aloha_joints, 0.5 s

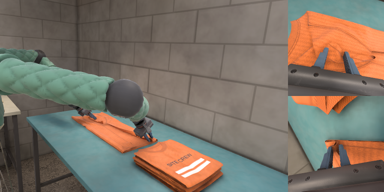R joints 84 57 -108 104 -136 50 -21, 850 -348 831, 57 0 -82, -82 0 -57, 18. L joints 92 42 -126 120 19 -64 108, 750 162 834, 73 -1 -69, 0 -100 0, 42. Torso joints 699. Base. Camera 47 -1157 1343, 66 72 -22, 75 -66 6
[1.608, 0.732, -2.192, 2.088, 0.336, -1.119, 1.893, 0.38, 1.460, 0.987, -1.889, 1.813, -2.365, 0.864, -0.369, 0.16, 0.699, 0.000, 0.000, 0.000]

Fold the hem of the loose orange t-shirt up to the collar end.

[1.723, 0.731, -2.190, 2.088, 0.683, -1.051, 1.735, 0.42, 1.486, 1.024, -1.895, 1.883, -2.279, 0.928, -0.407, 0.16, 0.698, 0.000, 0.000, 0.000]
